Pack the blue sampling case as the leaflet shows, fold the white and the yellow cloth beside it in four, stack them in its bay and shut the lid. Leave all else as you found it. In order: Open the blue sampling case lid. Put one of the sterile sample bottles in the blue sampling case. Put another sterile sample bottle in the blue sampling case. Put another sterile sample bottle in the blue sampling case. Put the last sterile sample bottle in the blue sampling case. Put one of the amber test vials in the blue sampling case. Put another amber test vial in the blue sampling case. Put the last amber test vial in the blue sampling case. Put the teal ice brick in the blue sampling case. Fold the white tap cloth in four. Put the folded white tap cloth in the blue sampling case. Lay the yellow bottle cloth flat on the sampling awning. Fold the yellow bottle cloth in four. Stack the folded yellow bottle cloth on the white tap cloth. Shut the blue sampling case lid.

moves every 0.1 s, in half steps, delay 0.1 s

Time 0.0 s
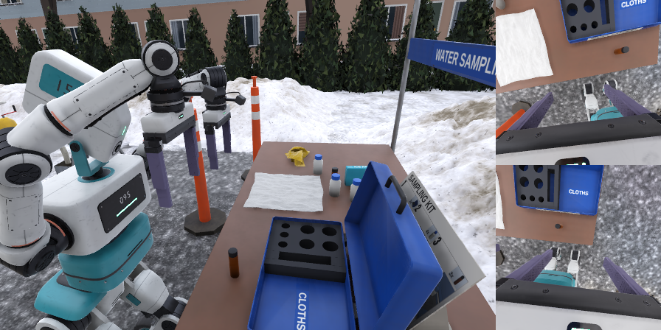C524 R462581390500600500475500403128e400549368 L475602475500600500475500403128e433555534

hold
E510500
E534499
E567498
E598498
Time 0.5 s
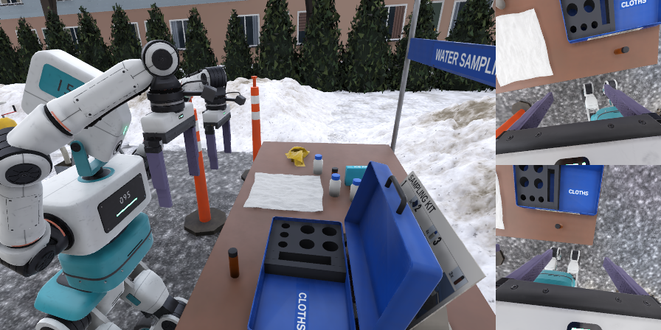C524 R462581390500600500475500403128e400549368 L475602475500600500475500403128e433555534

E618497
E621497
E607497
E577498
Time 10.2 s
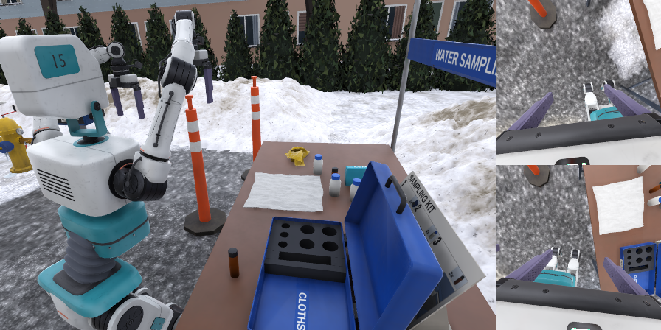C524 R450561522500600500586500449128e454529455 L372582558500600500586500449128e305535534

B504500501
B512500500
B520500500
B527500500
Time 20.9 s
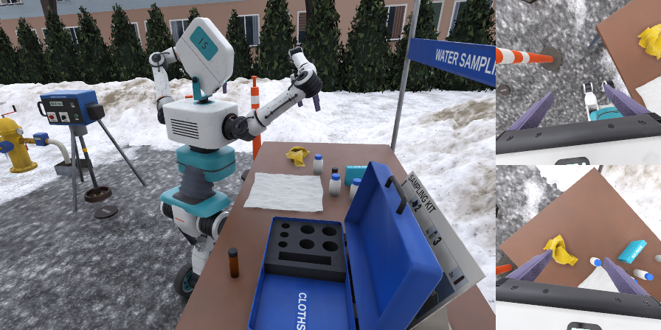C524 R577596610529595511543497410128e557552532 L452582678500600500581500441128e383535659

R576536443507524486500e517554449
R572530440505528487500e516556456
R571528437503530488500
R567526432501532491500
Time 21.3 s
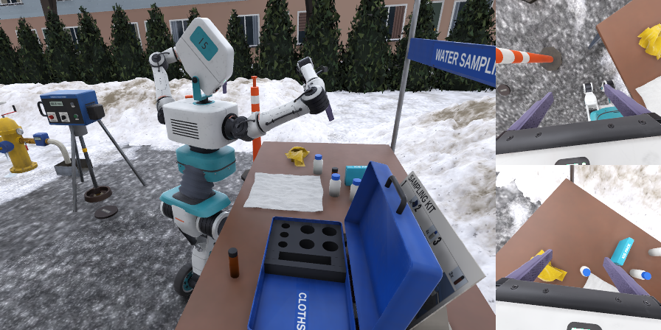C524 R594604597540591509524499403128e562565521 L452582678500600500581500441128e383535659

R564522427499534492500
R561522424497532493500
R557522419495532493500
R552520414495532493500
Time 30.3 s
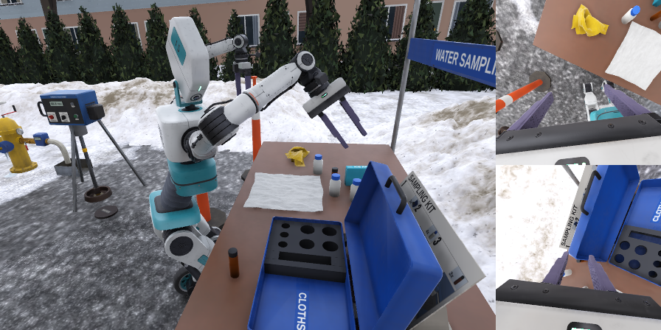C524 R574581446555579474418557500050e481559431 L496582628500600500534500406128e425536653

B500500437
B500500445
L499500502 B500500453
R501500503 B500500462
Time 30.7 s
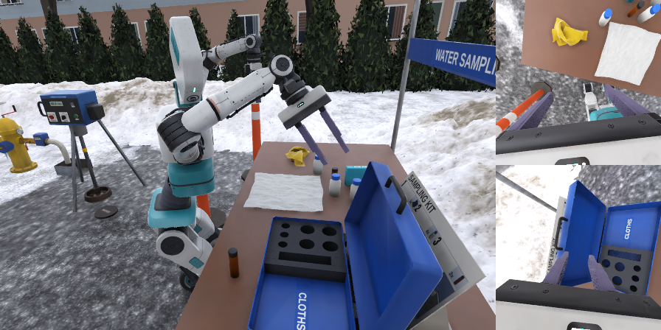C524 R553581419549579464420557516050e457559422 L510582613500600500516500401128e446536650

B500500472
B500500482
R503500503 L499500502
hold
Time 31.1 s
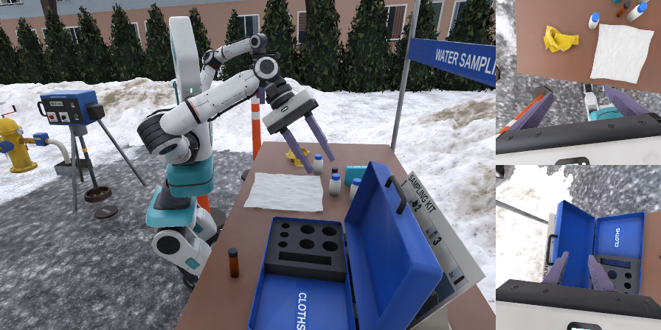C524 R543581410546579460421557522050e446559420 L515582606500600500508500400128e455536648

hold
hold
R499500497
hold
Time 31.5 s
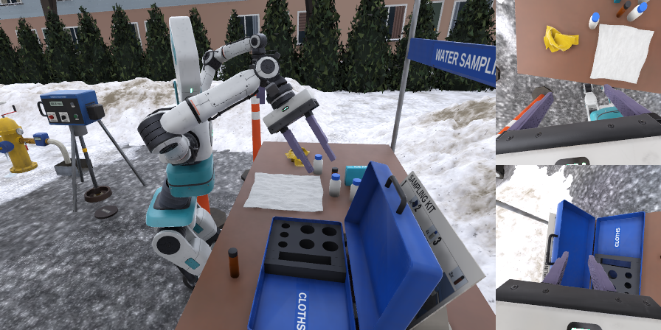C524 R544581410546579460421557522050e446558420 L514582607500600500508500400128e455536648

hold
E501499
E515493
E543481
E578466
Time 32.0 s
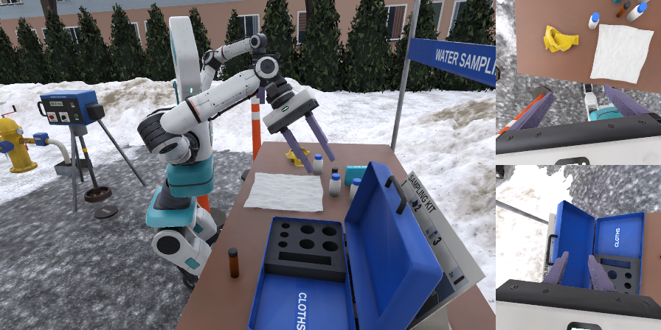C524 R543581410546579460421557522050e446558420 L514582607500600500508500400128e455536648

E607453
E622446
E621447
E602455
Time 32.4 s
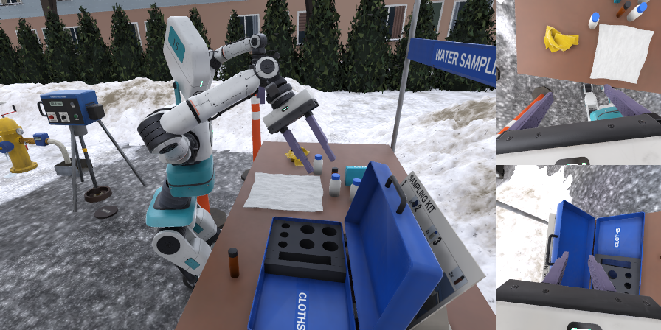C524 R543581410546579460421557522050e446558420 L514582607500600500508500400128e455536648

E570469
hold
hold
hold
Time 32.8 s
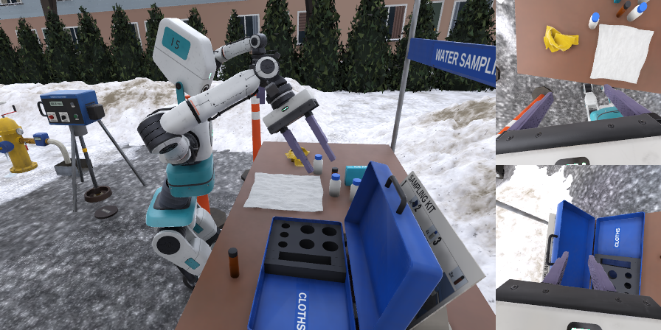C524 R543581410546579460421557522050e446558420 L514582607500600500508500400128e455536648

hold
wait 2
R503500501500500500474
R519500497500498500500
R537500493502496499500
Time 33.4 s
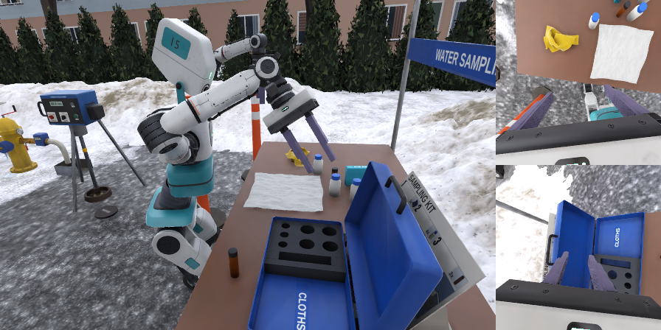C524 R543581410546579460421557522050e446558420 L514582607500600500508500400128e455536648

R554502488504496498500
R569500485504494498500
R573502485504492498500
R573502485505492497500
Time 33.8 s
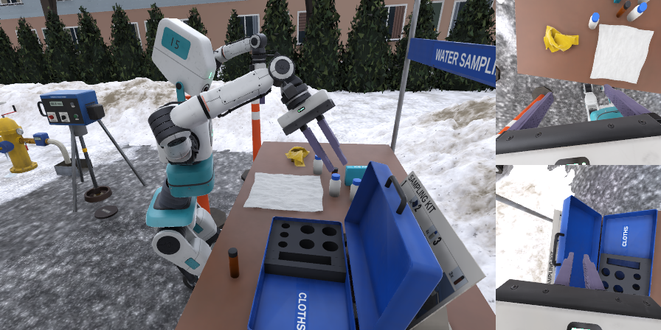C524 R555581408548580463420557521024e453554424 L514582607500600500508500400128e455536648

R574502482505492497500
R574504482504492498500
R570514482503494496500
R562522482503496496500
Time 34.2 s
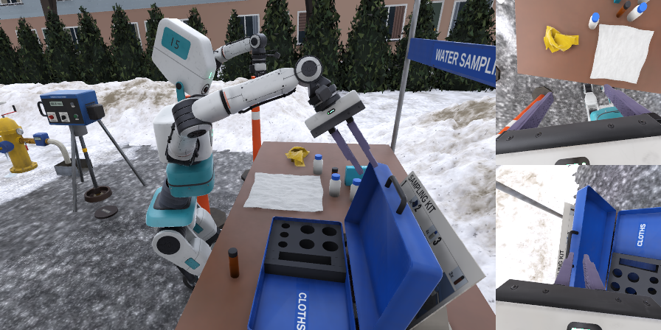C524 R571582404550581469419556518024e467552430 L514582607500600500508500400128e455536648

R549526482
R533526485
R516516492
hold
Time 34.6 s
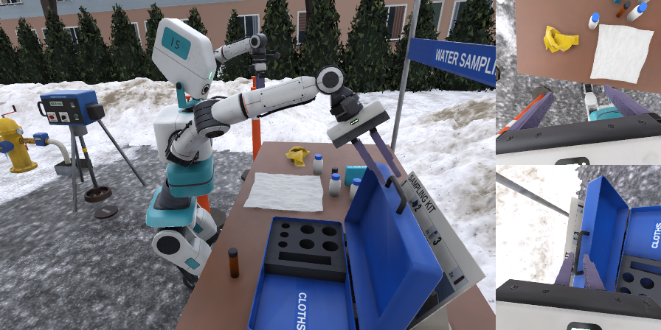C524 R582587400551581471420557518024e477554434 L515582607500600500508500400128e455536648

hold
R504506498500500500496
R511514495
R514520493
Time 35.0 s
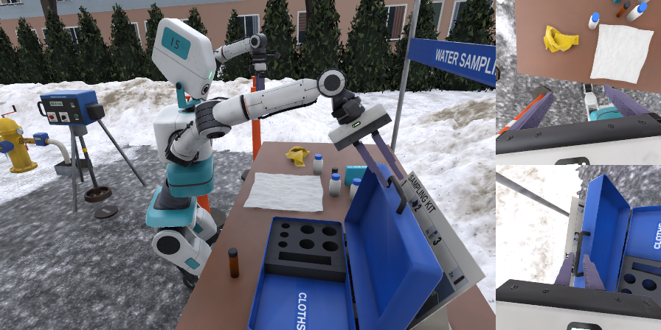C524 R583588400552581471420557517024e478555434 L514582607500600500508500400128e455536648

R514520493
R512516494
R512514494
hold
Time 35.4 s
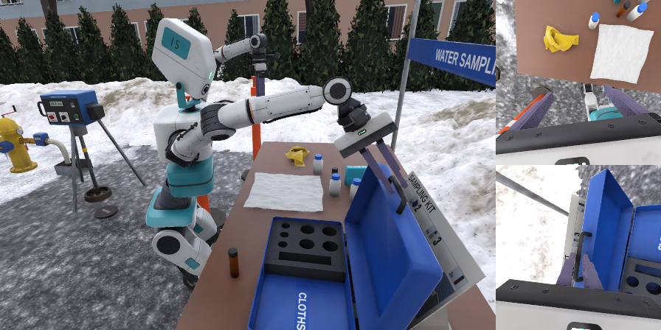C524 R586592398551581471420557517020e480557434 L514582607500600500508500400128e455536648

R502502499
hold
hold
R500502500500500500497
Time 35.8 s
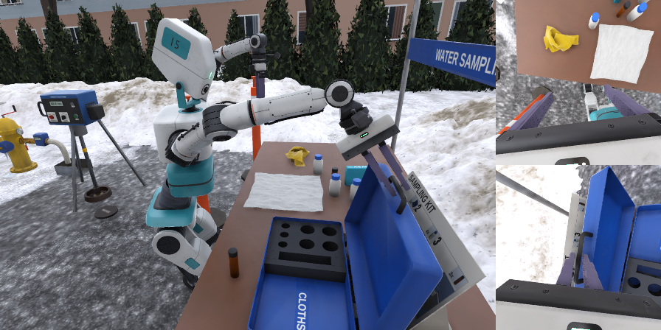C524 R587594398552581471420557517020e481557435 L514582607500600500508500400128e455536648

R500502500500500500496
hold
hold
R500498500500500500497
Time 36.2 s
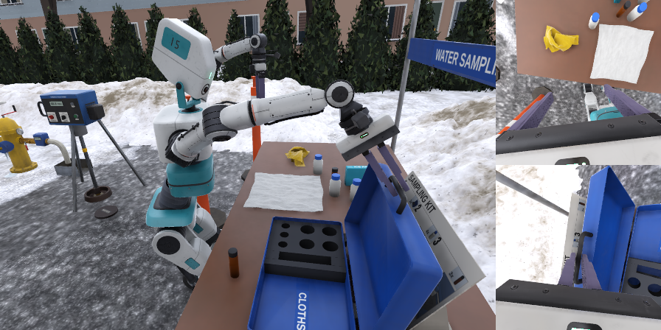C524 R587594398552581471420557517016e481558435 L514582607500600500508500400128e455536648

hold
R500498500500500500497
hold
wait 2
R494496501497498499500
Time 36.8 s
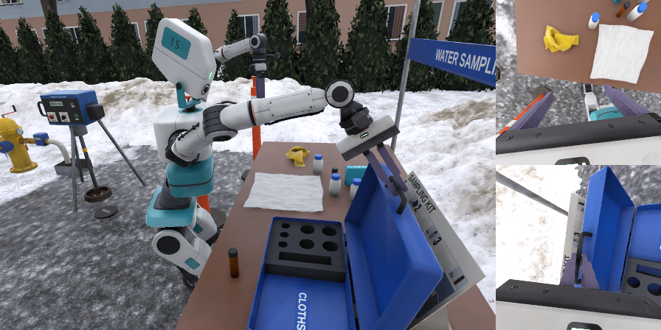C524 R587594398551581471420557518012e481558435 L514582607500600500508500400128e455536648

R486492503
R474490506498500496500
R467488506
R459486507498498496500e451502469
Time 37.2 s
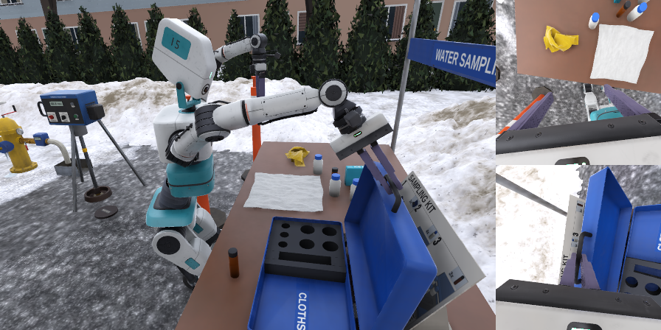C524 R583593399553580470421559517012e477556432 L515582607500600500508500400128e455536648

R453486508e444508466
R446486509498498496500
R443488511498500496500
R440490510498500496500
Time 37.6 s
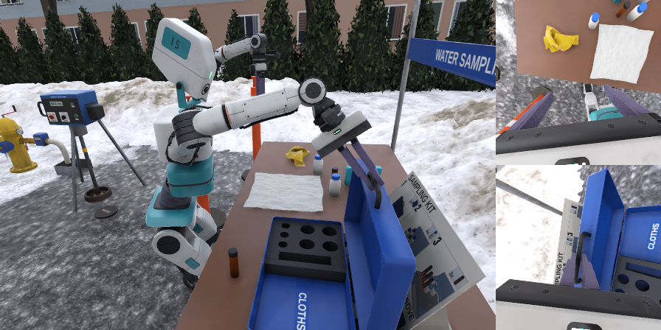C524 R572591401555578470422561516012e465558425 L515582607500600500508500400128e455536648

R440494510498500496500
R440496510498500496500
R440498510
R440502510496498497500
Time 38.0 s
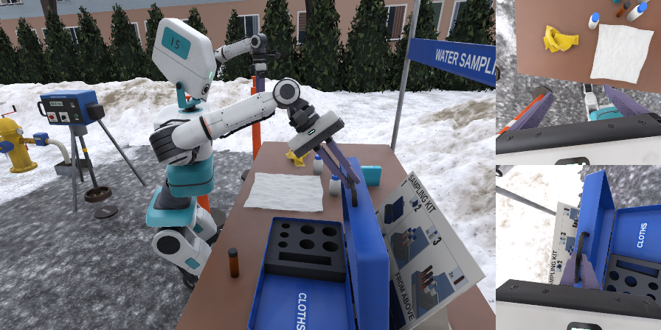C524 R560591404557576470424563516012e452564417 L515582607500600500508500400128e455536648

R440504510498500496500
R440508510498500496500
R442512509
R446514512499498498500e554646495
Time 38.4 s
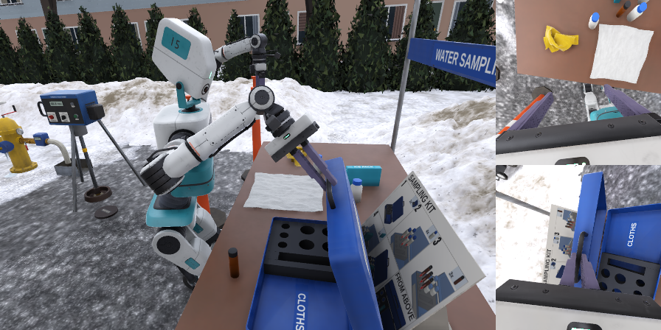C524 R547593406560574469427566515012e446581411 L515582607500600500508500400128e455536648

R446516514499498498500e561636509
R444522513499500498500e527596513
R444526513497500499500e499568512
R446530512499500498500e479554508
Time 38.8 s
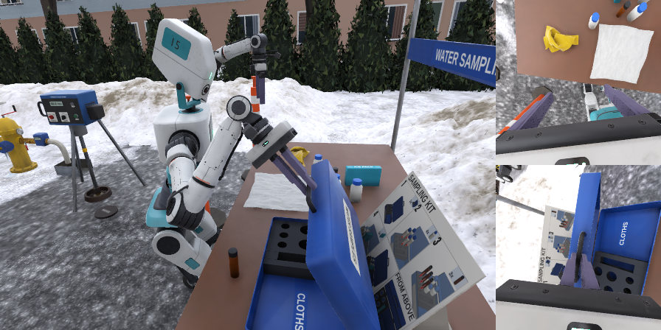C524 R536597408563571469429569515012e456610412 L515582607500600500508500400128e455536648

R449532510e463544503
R451534509498498501500e454538503
R453536508497498499500e454542507
R454540507e459546512
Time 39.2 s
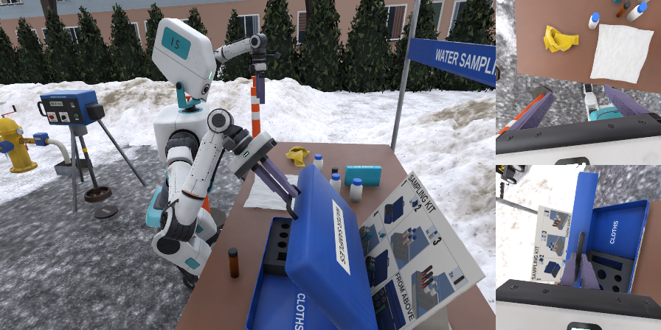C524 R525604411565569468431571514012e449621414 L514582607500600500508500400128e455536648

R456542507500500500500e462548517
R461544507499500498500e452548520
R462544506497500499500e444544522
R466544504497500499500e439540526
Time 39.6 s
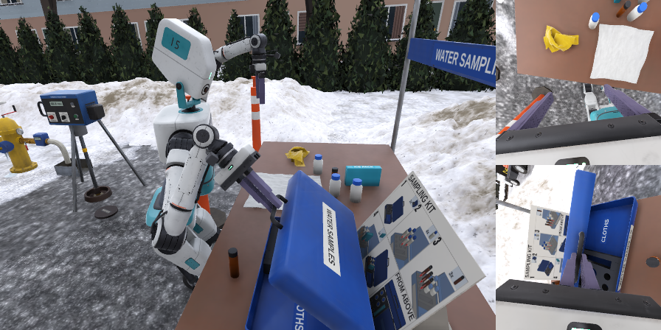C524 R515613413567567468433573514012e440632418 L514582607500600500508500400128e455536648

R471542504e439538526
R474538502497500499500e444528526
R480532501e447520523
R487524500e457512517
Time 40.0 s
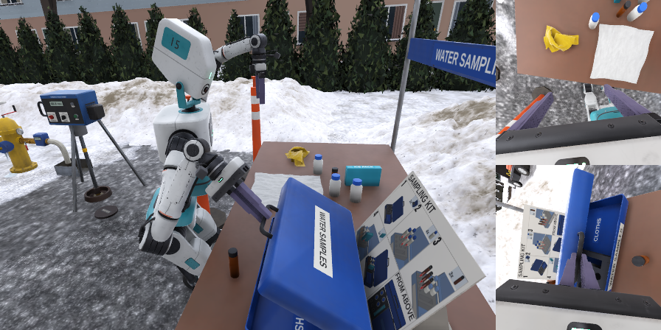C524 R509621414568566467435575514012e427641424 L514582607500600500508500400128e455536648

R491518500500500500500e469508514
R495510498e481506507
hold
hold
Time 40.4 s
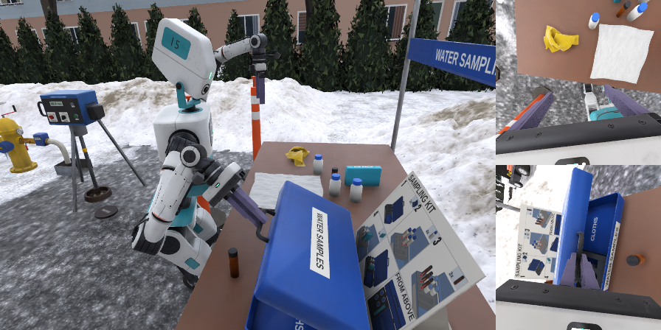C524 R507624414568565467435575514012e420643428 L514582607500600500508500400128e455536648

R505494497e499484489
R510484497499498503500e500468478
R516476496500498504500e501454466
R522470495e506442463
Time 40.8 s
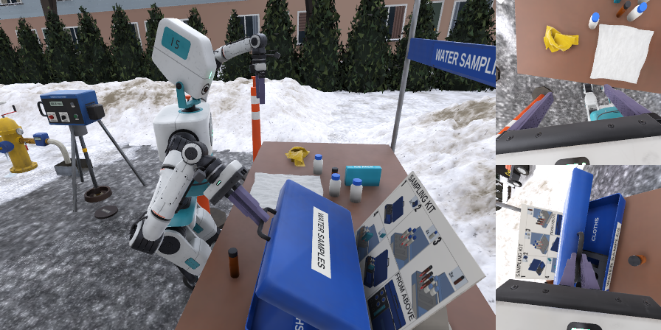C524 R508622414568566468434574514012e420640425 L514582607500600500508500400128e455536648

R529464496500500504500e515434459
R536460495500498504500e530436462
R540458495500498504500
R544458493500498504500
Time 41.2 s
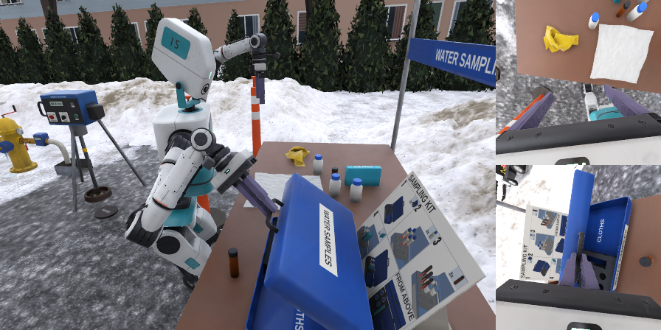C524 R514614413565569468432572515012e424626417 L514582607500600500508500400128e455535648

R546458494
R548462493499498503500
R551464494500498504500
R551466494
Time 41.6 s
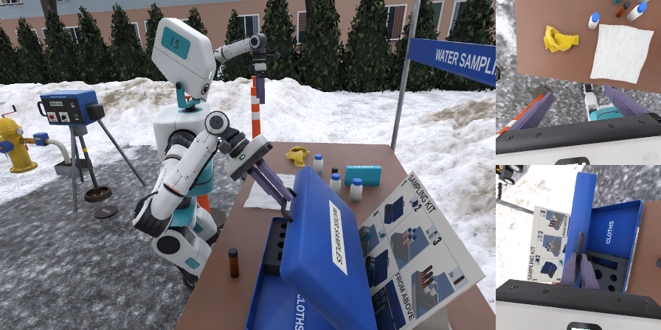C524 R524605411563571468430569515012e434613411 L514582607500600500508500400128e455535648

R554468495500496504500
R555470494
R557474493501498502500
R557476493502498504500
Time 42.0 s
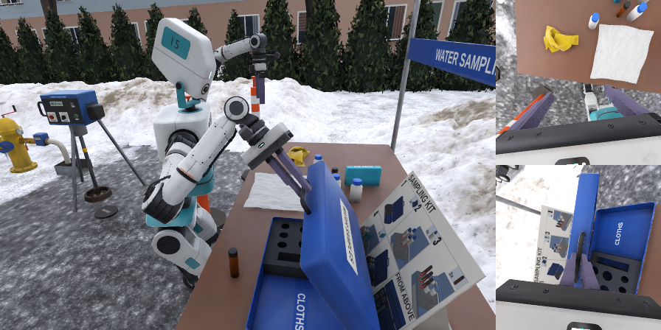C524 R535597408561573468427567516012e443601410 L514582607500600500508500400128e455535648

R559480492500496504500
R559482492499496503500
R559486492499498503500
R562488493499498503500
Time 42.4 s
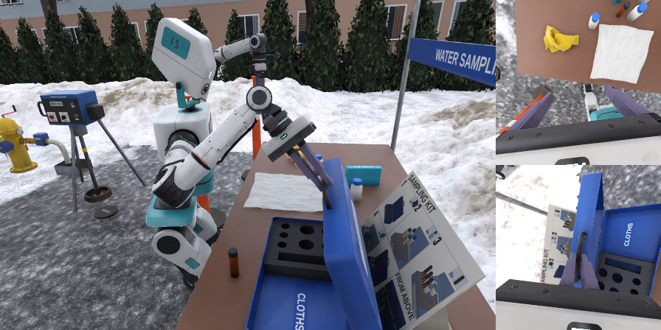C524 R548593406558575469425564516012e452590411 L514582607500600500508500400128e455535648

R562490493502496504500
R563494491502496504500
R563496491499498503500
R563500491499498503500
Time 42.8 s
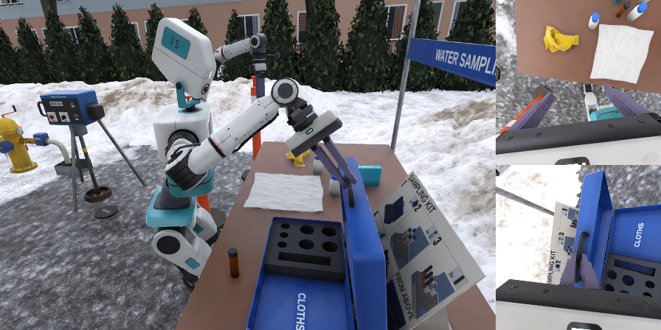C524 R561591403555577470423562517012e460580414 L514582607500600500508500400128e455535648

R561502492e548478523
R561506491499498503500
R558508491500498504500
R555510492
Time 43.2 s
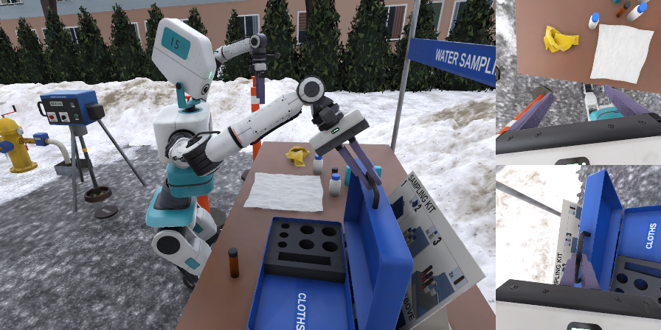C524 R574591400553579470421559517012e471574420 L514582607500600500508500400128e455536648

R548512493501496502500
R539512493501496502500
R529510496499498503500
R521508498
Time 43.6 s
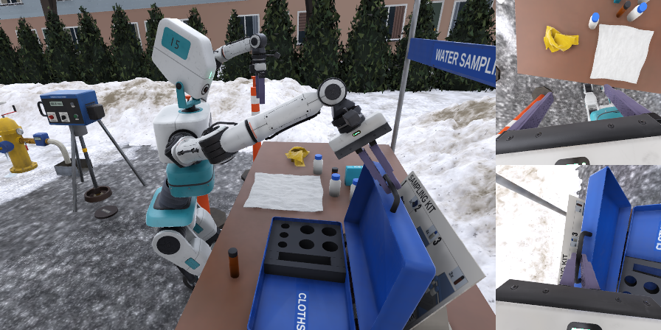C524 R584593399552580471420558517012e480570427 L514582607500600500508500400128e455536648

R511506499
hold
R501502502
hold
R498498501500500500500
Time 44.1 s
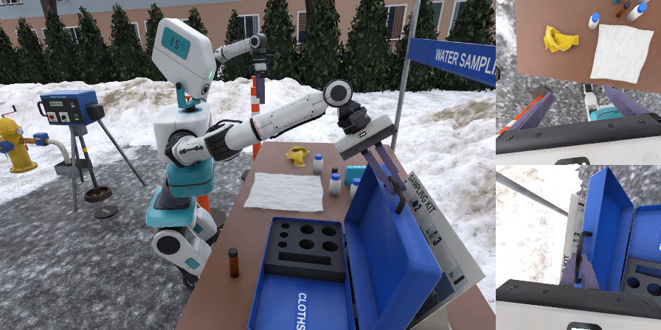C524 R586594398551581470420557517012e483569429 L514582607500600500508500400128e455536648

hold
hold
hold
R498496501500500500500
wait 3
R500498500500500500510
R500500500
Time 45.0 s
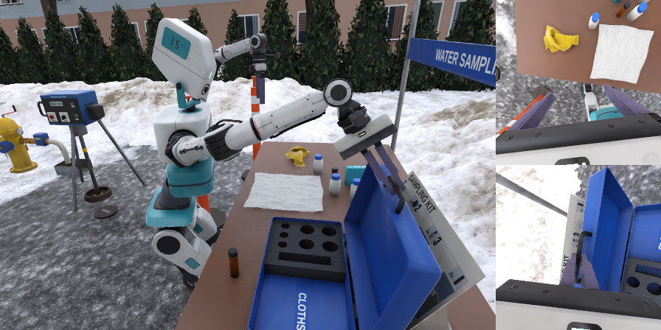C524 R586593398551581470420557518012e483569429 L514582607500600500508500400128e455536648

hold
hold
hold
hold
hold
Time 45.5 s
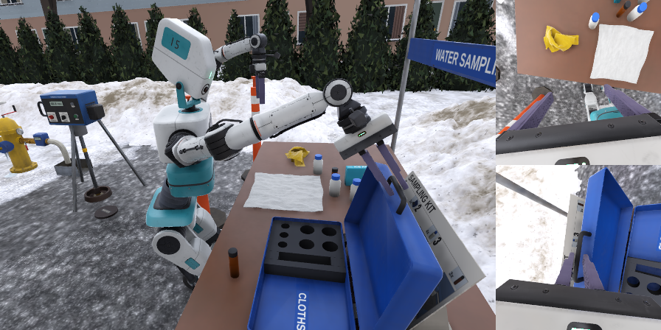C524 R586593398551581470420557518022e483569429 L514582607500600500508500400128e455536648

R498498501
R493488504500496500500
R484476508
R477464516500498500500
R472460523
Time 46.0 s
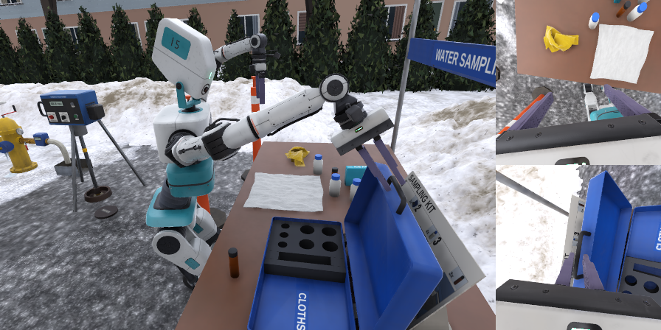C524 R583590400552581471420557516022e482568429 L514582607500600500508500400128e455536648

R473462534
R476468541
R483476542
R489484535
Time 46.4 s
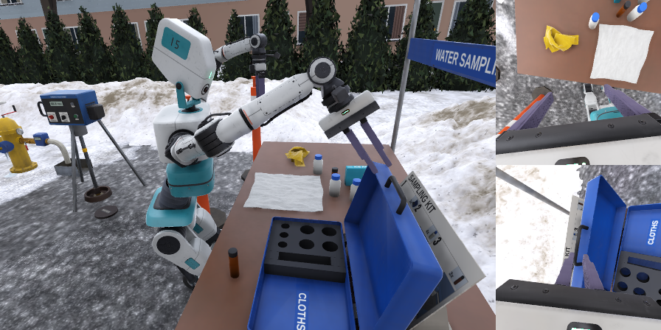C524 R578582407552580471420558516022e478565427 L514582607500600500508500400128e455536648

R493492522
hold
hold
hold
B500500504
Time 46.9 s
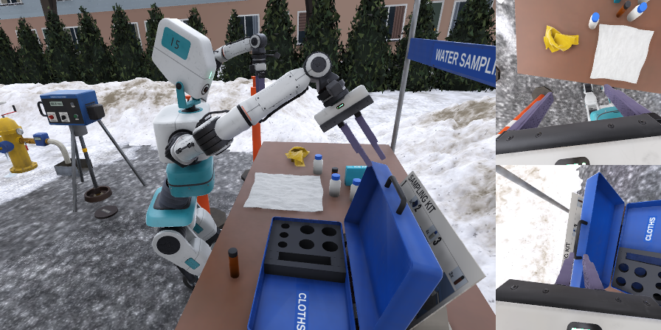C524 R576580411552581471420557516022e477564427 L514582607500600500508500400128e455536648

B500500517
B500500534
R502500504 L499500503 B500500549
R502498505497498499500 B500500559
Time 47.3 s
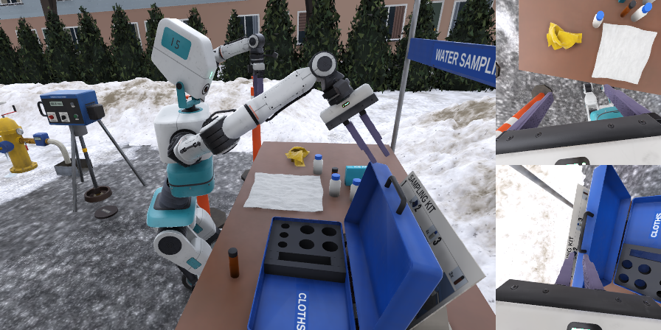C524 R583580419553581474419557512022e483564431 L511582611500600500513500401128e450536650

L499500503 B500500563
R500500500500500500500 B500500560
B500500552
B500500540
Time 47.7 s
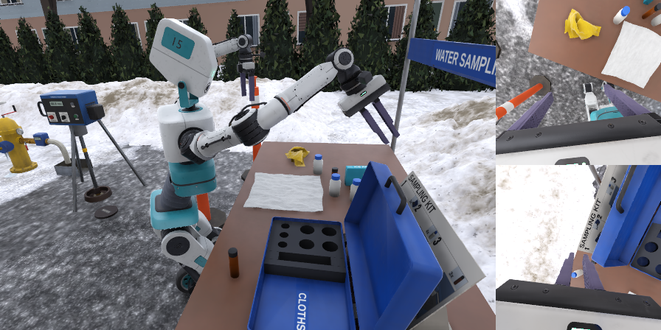C524 R604580452557580484418557496022e504564444 L497582627500600500531500405128e430536653

B500500524
R499500496 L502500498
R499500494
hold
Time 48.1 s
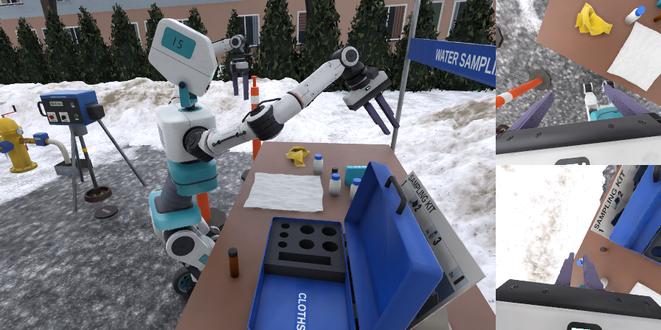C524 R611580467558580489419557489022e512564451 L490582633500600500539500408128e421536654

hold
L500500500
hold
hold
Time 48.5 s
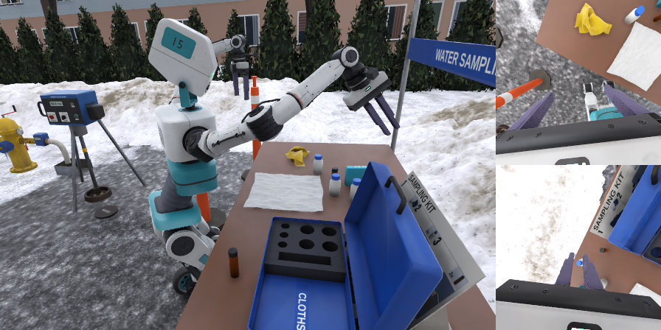C524 R611580466558580489419557489022e511564450 L491582633500600500539500408128e422536653

hold
R498500502498496500540
R497500505496492501540
R493500509496488501540
R492500511494486501540
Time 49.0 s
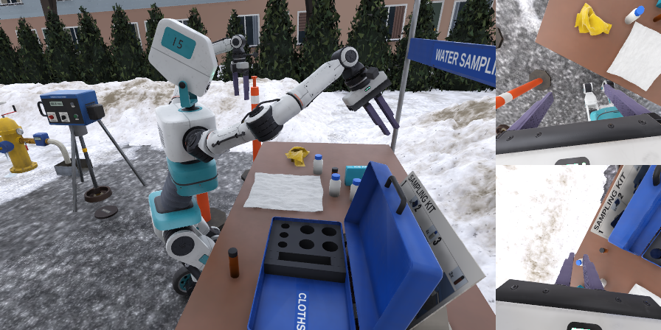C524 R611580467559580489419557486022e511564450 L491582633500600500539500408128e422536653

R492502511492484501539
R492504513490480502500
R491504518490476502500
R489504520488474504500
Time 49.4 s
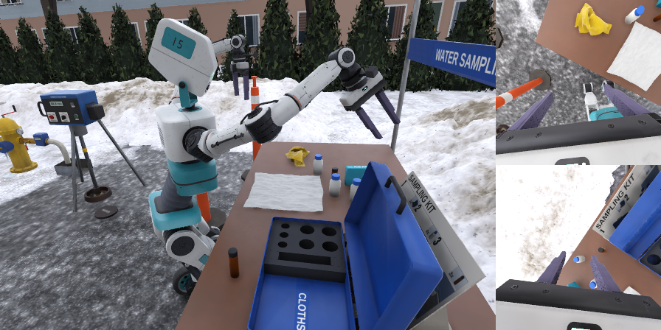C524 R609581469559580492421556475062e510565448 L491582633500600500539500408128e422536653

R489506520488472504500
R489510522488472502500
R491512522488472502500
R491512524486472502500
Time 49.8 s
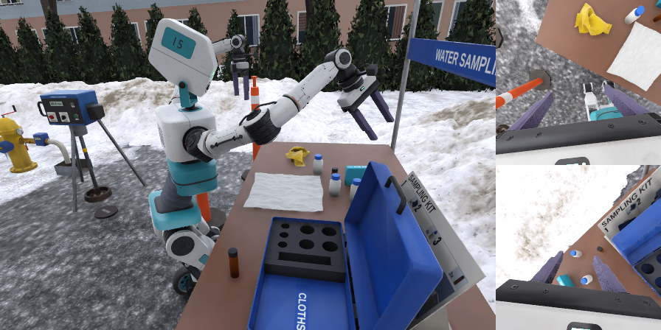C524 R606582474559581497428550452075e509566447 L491582633500600500539500408128e422536653

R491512524486472502500
R493514523488472504500e504510499
R493516523488472504500e506512499
R495518523488470502500
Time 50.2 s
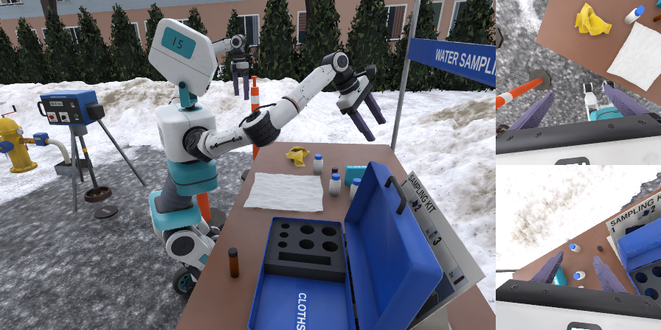C524 R605585479557582502440543432075e509567446 L491582633500600500539500408128e422536653

R496518525488470502500
R496520525486472502500
R496520525486472502500
R496522525488472504500
